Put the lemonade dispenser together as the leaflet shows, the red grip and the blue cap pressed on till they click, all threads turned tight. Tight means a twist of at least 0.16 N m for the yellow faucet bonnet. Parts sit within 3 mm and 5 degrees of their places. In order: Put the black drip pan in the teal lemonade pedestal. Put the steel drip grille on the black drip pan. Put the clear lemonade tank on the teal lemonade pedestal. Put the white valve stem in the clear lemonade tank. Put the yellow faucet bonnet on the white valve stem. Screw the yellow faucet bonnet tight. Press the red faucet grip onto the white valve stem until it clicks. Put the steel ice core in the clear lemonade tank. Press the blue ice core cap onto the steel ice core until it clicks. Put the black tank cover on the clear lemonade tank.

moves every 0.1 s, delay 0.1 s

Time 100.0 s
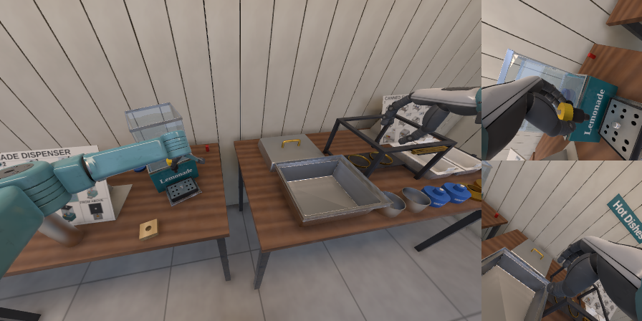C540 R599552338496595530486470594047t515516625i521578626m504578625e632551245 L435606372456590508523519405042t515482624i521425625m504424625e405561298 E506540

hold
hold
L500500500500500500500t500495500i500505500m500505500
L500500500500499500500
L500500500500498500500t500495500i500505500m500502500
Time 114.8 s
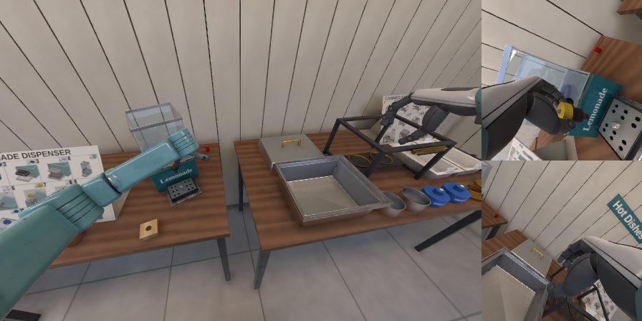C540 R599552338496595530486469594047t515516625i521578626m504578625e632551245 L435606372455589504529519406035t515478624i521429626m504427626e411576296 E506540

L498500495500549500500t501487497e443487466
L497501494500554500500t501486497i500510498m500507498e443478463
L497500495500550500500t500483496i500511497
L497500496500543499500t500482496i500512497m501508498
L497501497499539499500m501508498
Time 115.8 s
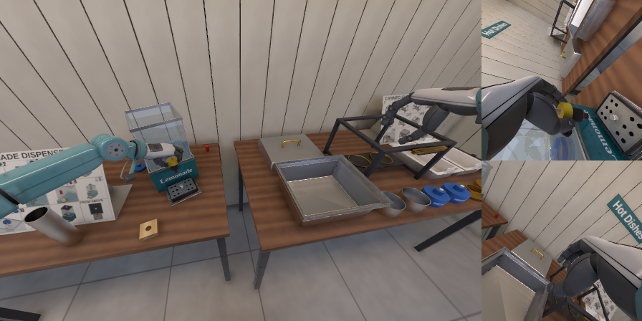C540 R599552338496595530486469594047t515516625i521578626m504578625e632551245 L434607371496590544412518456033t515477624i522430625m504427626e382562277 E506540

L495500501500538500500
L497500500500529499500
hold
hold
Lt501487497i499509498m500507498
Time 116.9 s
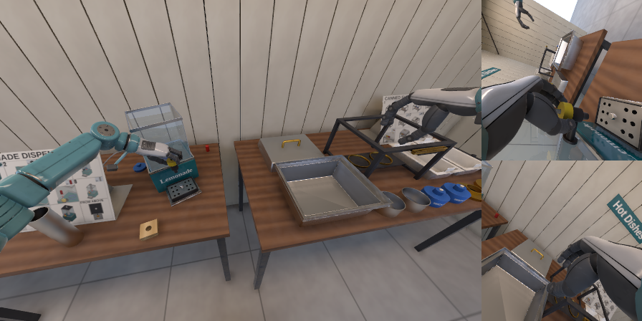C540 R599552338496595530486469594047t515516625i521578626m504578625e632551245 L433607371514590542402518494036t516479624i522429625m504426626e389566283 E506540

L504500499501467499500t500503500i500498500m500497500
L504500500501470499500m500499500
L505500500500471499500i499498500e500506497
L504499501500468499500
L503500503500464500500
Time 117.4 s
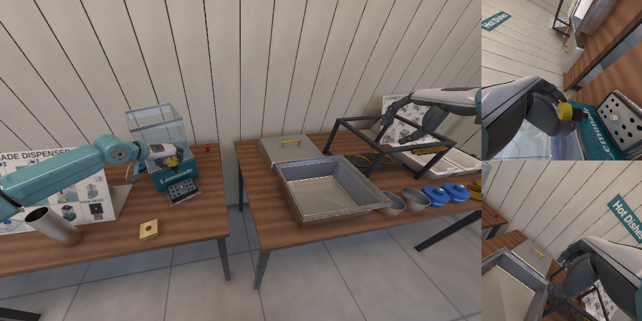C540 R599552338496595530486469594047t515516625i521578626m504578625e632551245 L434607371488590543421518441042t515482624i522426626m504424626e382564277 E506540

L502499504501461500500
L502499505501455500500
L502499506501448500500
L502499506501448500500
L502499504500454501500e553508533
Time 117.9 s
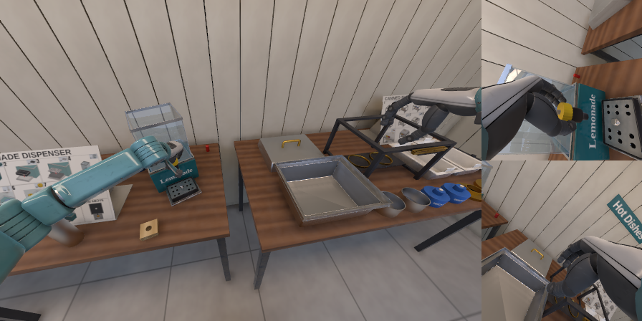C540 R599552338496595530486469594047t515516625i521578626m504578625e632551245 L435607372463590524484519403042t515482624i521425626m504424626e397575286 E506540

L501500502500471501500
L500500501500488501500
hold
hold
hold
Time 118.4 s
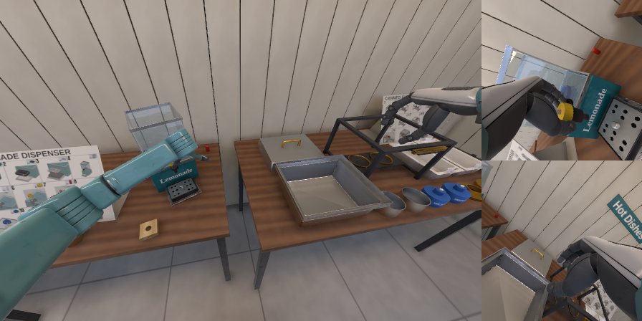C540 R599552338496595530486469594047t515516625i521578626m504578625e632551245 L435606372456589506527520406042t515482624i521425626m504424626e411577295 E506540

hold
hold
hold
L500501500
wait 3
L500500500500499500500t500495500i500505500m500505500
L500500500500498500500m500506500
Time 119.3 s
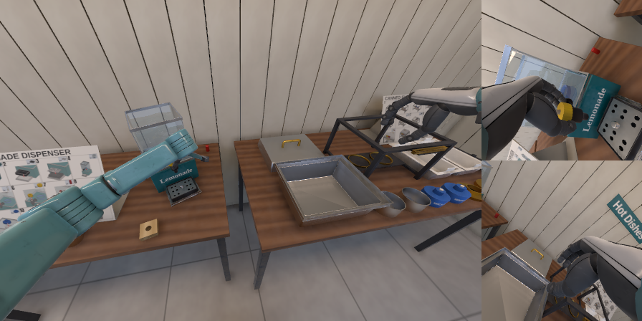C540 R599552338496595530486469594047t515516625i521578626m504578625e632551245 L435607372455589506527519406042t515482624i521425626m504424626e411577295 E506540

L500500500500498500500t500495500i500506500m500506500
Lt500499500i500501500m500502499
L500500500500498500500t500492499i500505499m500503499
L500500500500501500500t501485497i499509498m500505498
L499500498500517500500t501481496i499512497m500507498
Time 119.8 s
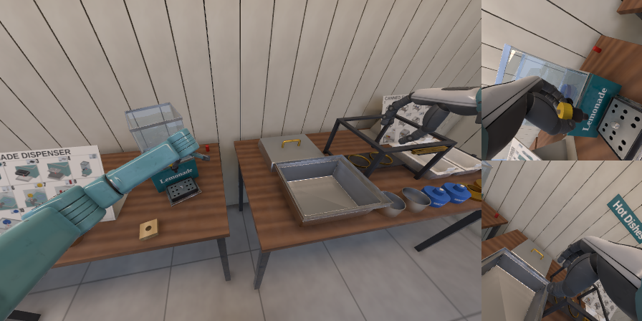C540 R599552338496595530486469594047t515516625i521578626m504578625e632551245 L435607372455589504530519407035t515479625i521429626m504427626e412577296 E506540

L498500496500536500500
L497500495500549500500t502481495i500512497m501508498
L497501495499554500500e444478464
L497500495500550500500t501481495
L496501496500544499500
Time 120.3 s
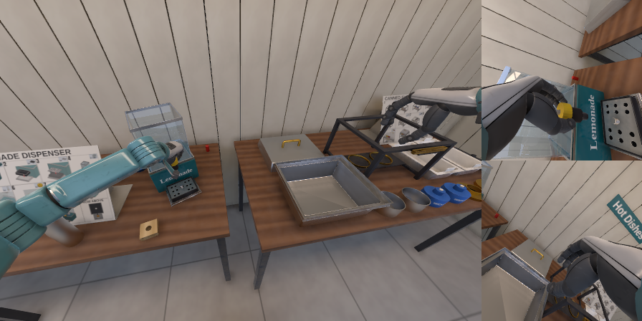C540 R599552338495595530486469594047t515516625i521578626m504578625e632551245 L435607372468589532460518410033t516477624i522430625m504428626e392573284 E506540

L496501497500540499500
L496500498500536499500
L496500500500531500500
L496500501500529500500
L496500501500531500500
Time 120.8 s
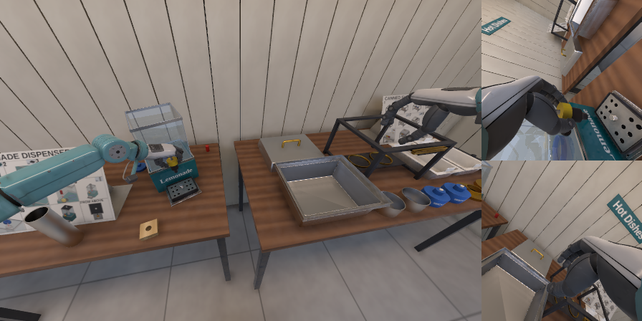C540 R599552338496595530486469594047t515516625i521578626m504578625e632551245 L434607371495590544414518453033t516477624i522430625m504428626e382563277 E506540

L495500502500536500500e520515518
L496500501500537500500
L498500500500525499500
hold
L500500500500502500500
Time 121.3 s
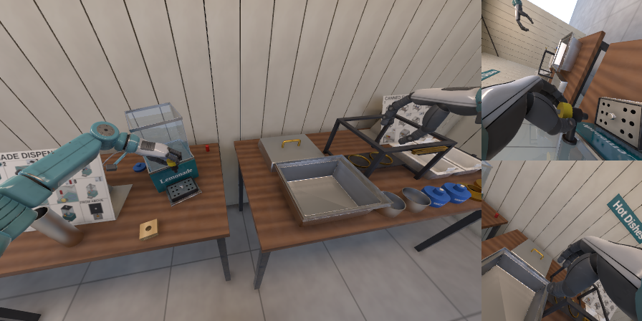C540 R599552338496595530486469594047t515516625i521578626m504578625e632551245 L433607371518589541402519502033t516477624i522430625m504428626e391567285 E506540

Lt500485497i499510498
Lt500487497i499508498m500507498
Lt500491499i499506499m500505499
L500500501500499500500t500497500i500502500m500501500
L501500501500495500500t500500499i500499500m500499500
L501501500500480500500t500500499i500499500m500498500
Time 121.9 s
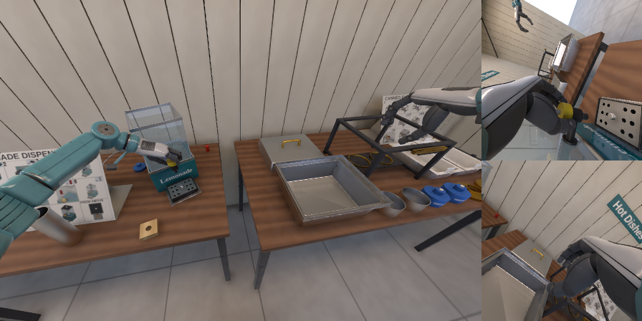C540 R599552338496595530486469594047t515516625i521578626m504578625e632551245 L433607371518590541402519502035t516479625i522430626m504428626e391567286 E506540

L503501500500466500500t500501500i500498500m500498500
L504500499500464500500t500502500i500498500m500497500
L504499499501468499500i500497499m500497499
L505500500501470499500m500498500
L505500500500469499500i500498500m500499500e502509498
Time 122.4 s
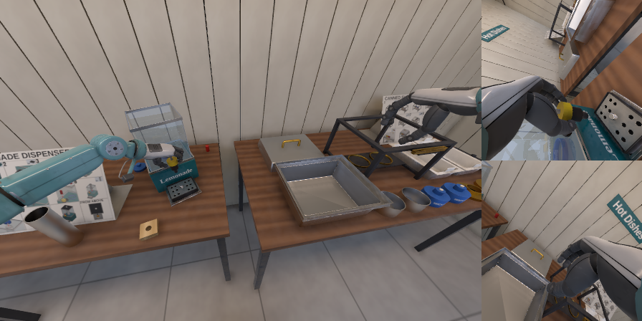C540 R599552338496595530486469594047t515516625i521578626m504578625e632551245 L434607371493589544415518451041t516481624i522426625m504424626e382565277 E506540

L504500501500466500500m500501500
L502500503500462500500i499500500
L502499505501457500500t499501500
L502499506501450500500
L502500506501447500500
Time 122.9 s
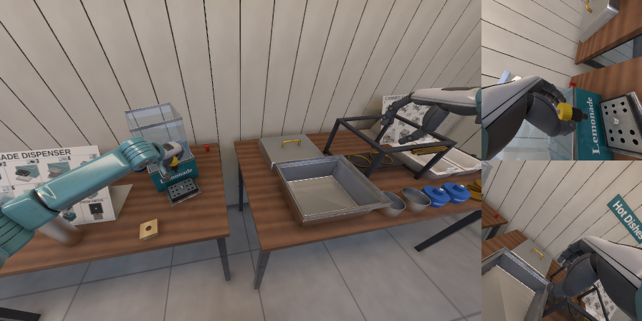C540 R599552338496595530486469594047t515516625i521578626m504578625e632551245 L435607372468590530465519408042t516482624i521425625m504424626e389573281 E506540

L502499505501450500500
L501499503500461501500
L500500501499479501500
hold
hold
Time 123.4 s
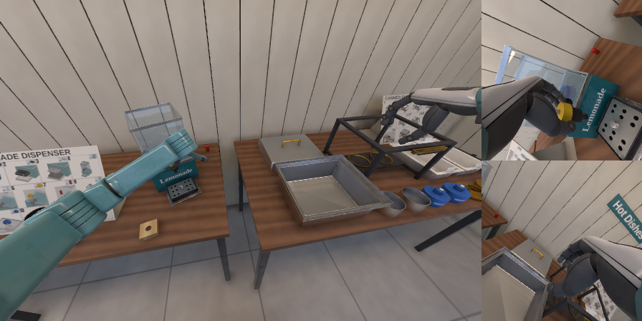C540 R599552338496595530486469594047t515516625i521578626m504578625e632551245 L435607372456590505528519406042t515482624i521425625m504424626e412580294 E506540

L500500500
Lt500496500i500503500m500505499
L500500500500499500500i500504500m500506499
L500500500t500496501
L500500500500498500500t500496500i500504500m500499500
Lt500501500i500504500m500499500
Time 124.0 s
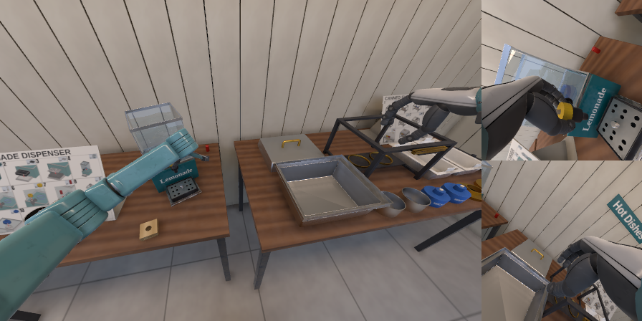C540 R599552338496595530486469594047t515516625i521578626m504578625e632551245 L435607372456590505529519406037t515479624i521428625m504427625e413580295 E506540

L500500500500498500500t500497499i500501500m500502499
L500501499500505500500t501491498i500504499m500506499e491497497
L499501498500523500500t501488498i500506499
L498500496500541500500t501488498
L497501494500551500500t501486498i500506499m501505499
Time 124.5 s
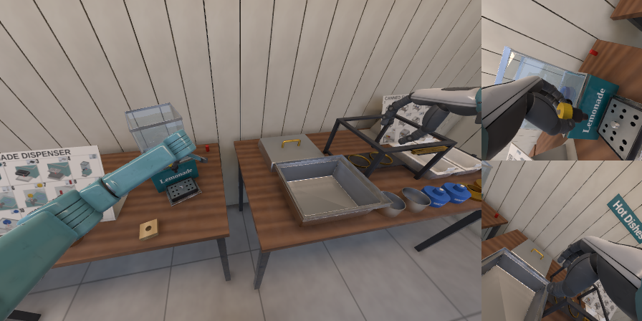C540 R599552338495595530486469594047t515516625i521578626m504578625e632551245 L435607372456589510517519403034t515478624i521430625m504428625e408579293 E506540

L497501495500553500500t500485497i499508498m501506498
L497501496500549500500t500484496i499509498m501507498
L497501497500544500500t500483496i499510498
L496501498500539499500t501483496
L496500499500534499500
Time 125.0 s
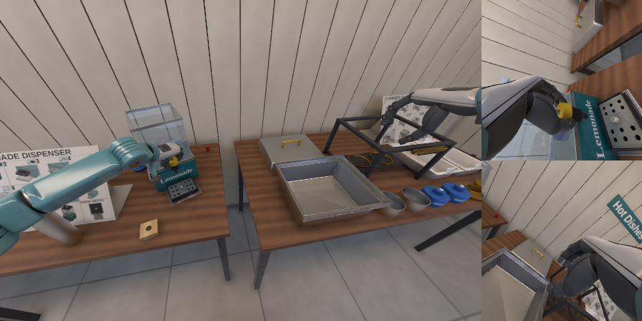C540 R599552338496595530486469594047t515516625i521578626m504578625e632551245 L435607371478589540436518425033t515476624i521430625m504427626e385570277 E506540

L496500500500530499500
L496501501500530500500
L496501501500533500500
L496501502500538500500
L497500502500534500500
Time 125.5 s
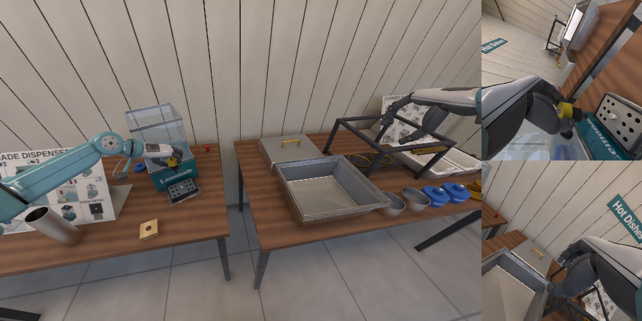C540 R599552338496595530486469594047t515516625i521578626m504578625e632551246 L433607371504590544406518473033t516476624i521430625m504427626e384566279 E506540

L499500501500519499500
hold
hold
Lt499487497i500508498m500506498
L501500500500496500500t500495499i500503499m500502499
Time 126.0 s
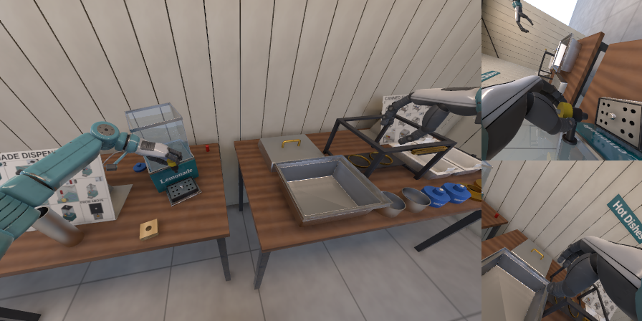C540 R599552338496595530486469594047t515516625i521578626m504578625e632551245 L433607371518589541402519503033t516476624i521430625m504427626e391568286 E506540

L502501500500482501500t500501500i500499500m500499500
L503501500500467501500t500501500m500499500e475492476
L504501500500464500500t500501500i499498500m500498500
L504501500501468499500t500502500i499498500m500498500
L504500500501471498500t500503500i500497500m500497500e495500492
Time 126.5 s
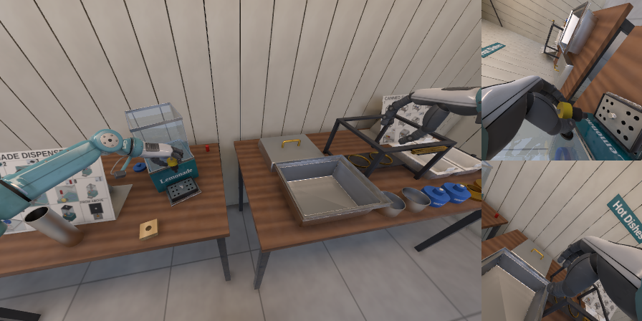C540 R599552338496595530486469594047t515516625i521578626m504578625e632551246 L433607371500590544407517466037t516478624i521428625m504425626e383565278 E506540

L504499500500471499500m500499500e501509497
L504500501500467499500t501501500
L503500503500462500500t500501500m500501500
L503499504501458500500
L502499505501451500500
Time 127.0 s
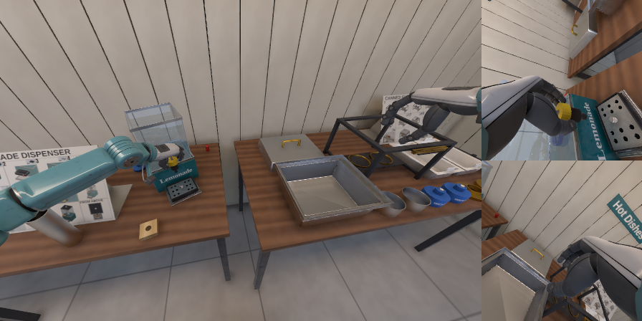C540 R599552338496595530486469594047t515516625i521578626m504578625e632551245 L435607371477590538441518421042t516481624i521425626m504424626e385569278 E506540

L502499506501447500500t499500500
L502499506501449501500
L501499504500458501500
L500500501500476501500
L500500500
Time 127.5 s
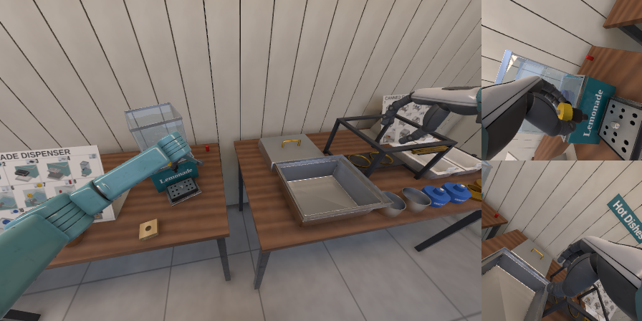C540 R599552338496595530486470594047t515516625i521578626m504578625e632551245 L435607372456590509521519404042t515482624i521425626m504424626e409579293 E506540

hold
hold
L500501500499499500500t500497500i500504500m500504500
Lt500495500i500505500m500506500
L500500500500498500500i500505500
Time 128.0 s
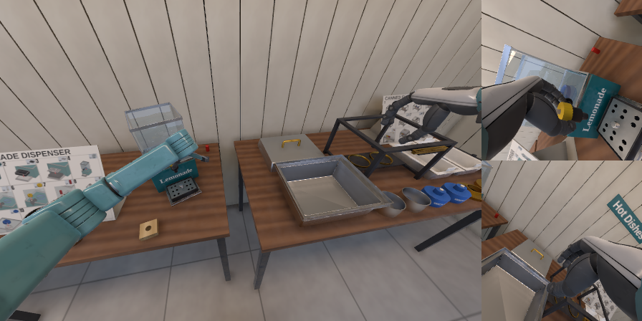C540 R599552338496595530486469594047t515516625i521578626m504578625e632551245 L435607372455589505528519406041t515481624i521426626m504425626e412579295 E506540

Lt500496500i500506500m500500499
L500500500500498500500t500495499i500504499m500503499e500496501
L500500500500501500500t501488497i500508498m500506498
L499500498500517500500t502482496i499512497m500509498
L499501496500536500500i499511497
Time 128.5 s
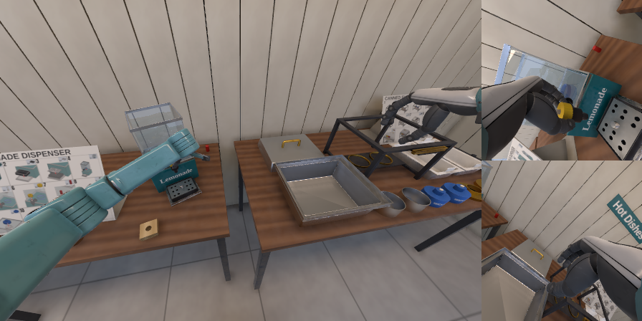C540 R599552338496595530486469594047t515516625i521578626m504578625e632551245 L435607373455589504529519406034t515478624i521430625m504427625e413578295 E506540

L498500495500549500500t501482496i499512497
L497501494499554500500
L497501495499550500500
L497501496500544499500
L496501497500540499500
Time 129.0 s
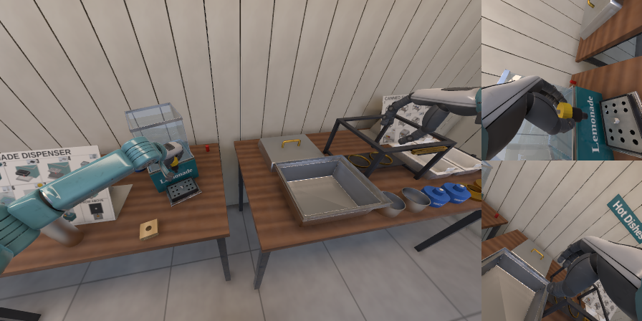C540 R599552338496595530486469594047t515516625i521578626m504578625e632551245 L435607371471589534453518414033t515477624i521430625m504428626e389573280 E506540

L496500498500535499500
L496500499500531499500
L496500500500529500500
L495500501500531500500
L495500501500536500500
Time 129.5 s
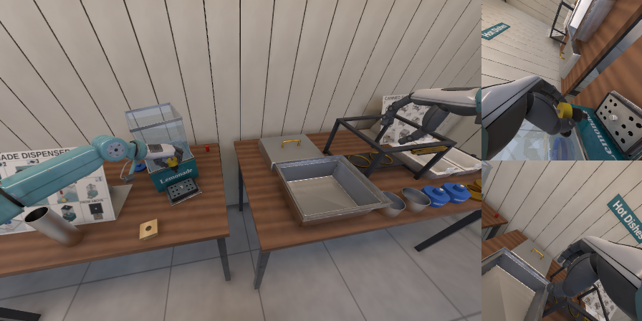C540 R599552338496595530486469594047t515516625i521578626m504578625e632551245 L434607371497590544411518458033t515477624i521430625m504428626e383565277 E506540

L496500501500538499500
L498500500500525499500
hold
L501500500500502500500
hold
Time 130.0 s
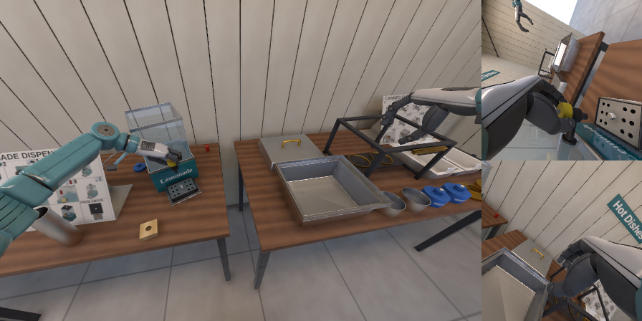C540 R599552338496595530486469594047t515516625i521578626m504578625e632551245 L433607371518589541402519502033t516477624i521430625m504428626e391567285 E506540

L500500500500500500500
Lt500488497i500508498m501506498
L501500500500499500500t500496500i500502500m500502500
L501500500500495500500t500501500i500499500m500499500
L501501500500480500500t500501500i500498500m500498500
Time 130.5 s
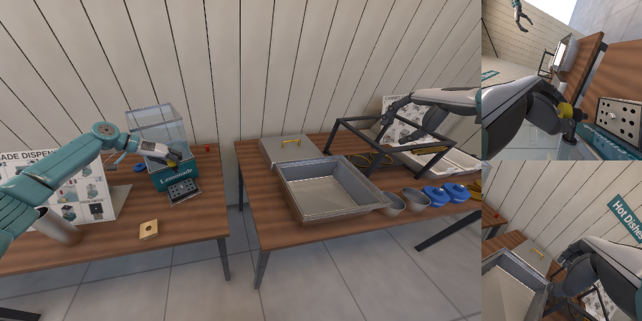C540 R599552338496595530486469594047t515516625i521578626m504578625e632551245 L433607371518589541402519502034t515478624i521430625m504428626e391567285 E506540

L502501500500467500500t500501500i500498500m500498500
L504500499500464500500t500502500i500498500m500498500
L504500500500468499500t500503500i499498500m500497500
L505500500501470499500m500498500e496504493
L505500500500469499500i500498500m500500499e503514497
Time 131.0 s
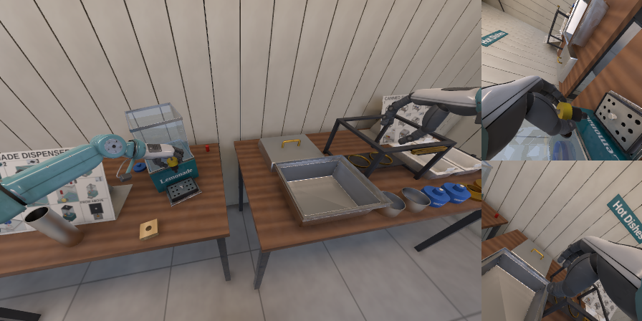C540 R599552338496595530486469594047t515516625i521578626m504578625e632551245 L434608371495590544412518455040t515481625i521426626m504424626e383565277 E506540

L504500502500465499500
L503499504501462500500
L502499505501457501500
L501499505501450500500
L502499505501447500500
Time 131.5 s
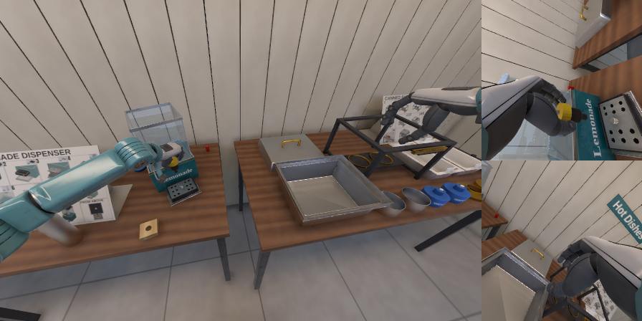C540 R599552338496595530486469594047t515516625i521578626m504578625e632551245 L435607371470590533457518412042t515482624i521425626m504424625e390574280 E506540

L502499505501451501500
L501499504500462501500
L500500501499479501500
hold
hold
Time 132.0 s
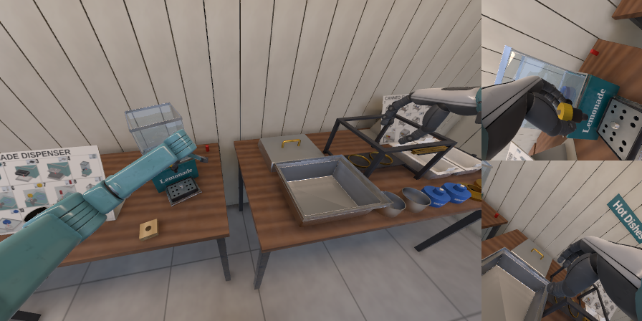C540 R599552338496595530486469594047t515516625i521578626m504578625e632551245 L435607372456590506527519406043t515482624i521425626m504424625e413581294 E506540

hold
L500500501500499500500t500495500i500505500m500504500
Lt500494500i500506500
L500500500500498500500i500506500m500504500
Lt500499500i500502500m501500500
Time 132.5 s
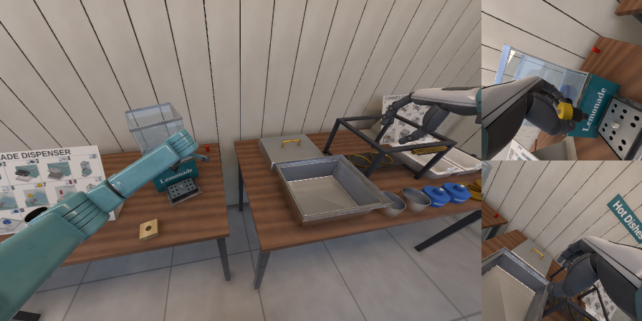C540 R599552338496595530486469594047t515516625i521578626m504578625e632551245 L435607372455589505528519406037t515479625i521428626m504426625e414581294 E506540

L500501500500498500500t500492498i500505498m500502499
L500501500500501500500t501485497i500510498m500505499
L499500498500518500500t502481495i499512497m500507498e476497489
L499500496500536500500
L498501495500549500500t502483496
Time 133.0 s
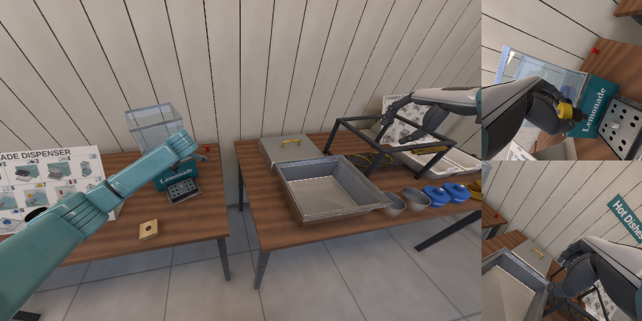C540 R599552338496595530486469594047t515516625i521578626m504578625e632551245 L435607372456589508521519404034t515478624i521430625m504427625e410580293 E506540

L497501495499554500500t501482495i500512497
L497501495500550500500
L496501496500544499500t501482496
L496501497500540499500i499512497
L496500498500536499500
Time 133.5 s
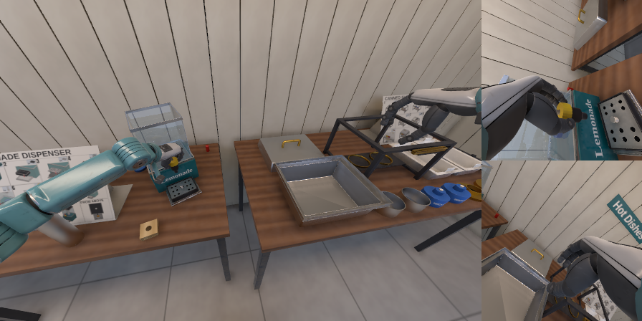C540 R599552338496595530486469594047t515516625i521578626m504578625e632551245 L435608371477589538440518422033t515477624i522430625m504427625e386572278 E506540

L496500499500532499500
L496500500500530500500
L496501501500532500500
L495501502499536500500
L496500501500536500500
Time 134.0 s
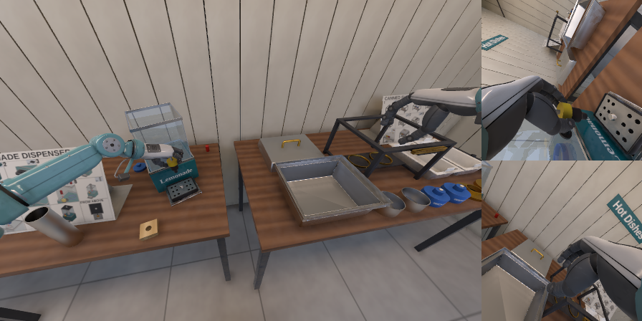C540 R599552338496595530486469594047t515516625i521578626m504578625e632551245 L433607371503590544407518469033t515477624i521430625m504427625e384567278 E506540

L498500501501524499500
hold
L501500500
hold
Lt501489498i499507499m500504499
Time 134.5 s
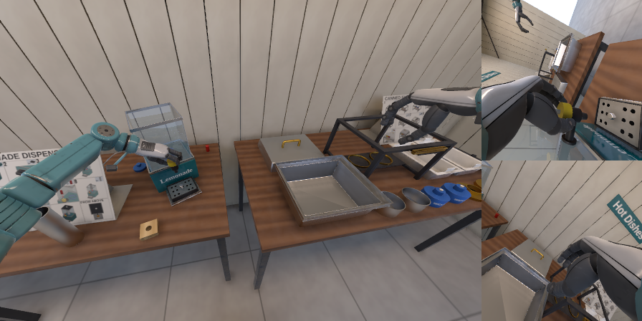C540 R599552338496595530486469594047t515516625i521578626m504578625e632551245 L433607371519589541402519503034t516477624i521430625m504427625e391568285 E506540

Lt500497500i500502500m500501500
L501500500500499500500t500501500i500499500m500499500
L501500500500498500500i500499500m500498500
L500501500499494500500t500501500i500498500m500498500
L501501500499480501500t500501500i500497500m500497500
L503501500500467501500m500499500e476491477
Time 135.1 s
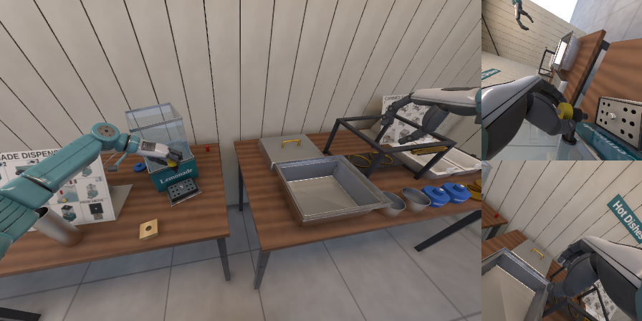C540 R599552338496595530486469594047t515516625i521578626m504578625e632551245 L433607371517589542402519498038t515480625i521428626m504425625e390568284 E506540

L504500499501465500500m500501500
L505499499501468499500t500502500i500499500m500501500
L505499500501470499500t500501500e496503493
L505500500500469499500e503513498
L503500502500465499500
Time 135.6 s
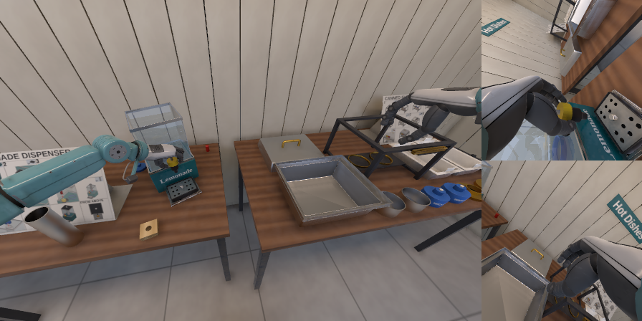C540 R599552338496595530486469594047t515516625i521578626m504578625e632551245 L434608371490589544418518445041t515481625i521425626m504425625e382565276 E506540

L503499504501461500500
L503499505501457500500
L502499505501450500500
L501499506501447500500
L502499505501452501500
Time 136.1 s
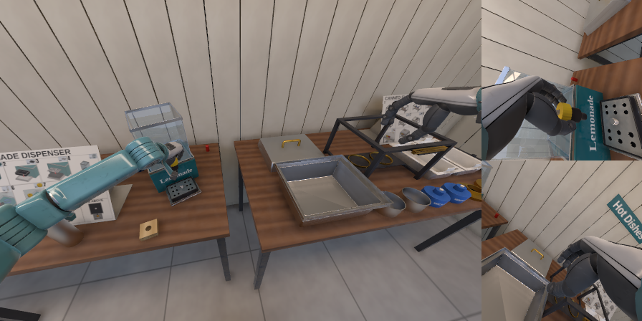C540 R599552338496595530486469594047t515516625i521578626m504578625e632551245 L435607372464590526476519405041t515481625i521425626m504425625e395577284 E506540

L502500503500465501500
L500500501499482501500
hold
L499500499500499501500
hold
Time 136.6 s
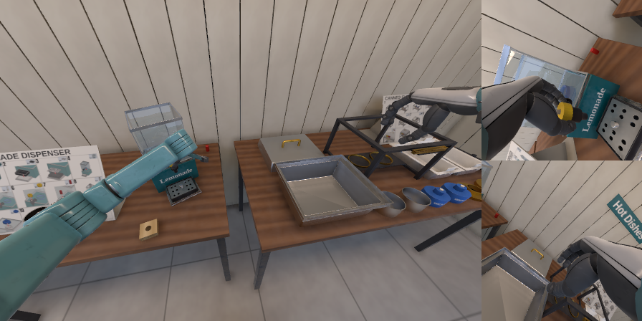C540 R599552338496595530486469594047t515516625i521578626m504578625e632551245 L435607372456589506526519405041t515481625i521425626m504425625e412580294 E506540

hold
Lt500494500i500506500m500505500
L500501501500499500500
L500500501500498500500i500506500m501500500
Lt500495499i499504499m500502499
